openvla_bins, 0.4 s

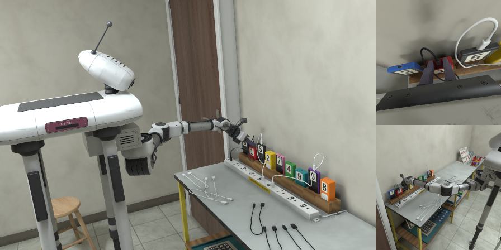R 360 106 2148, 76 50 41, 36 20 -91, 23. Base. Camera 822, -10 -96 -26

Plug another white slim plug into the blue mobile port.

89 106 108 129 137 137 61 128 128 128
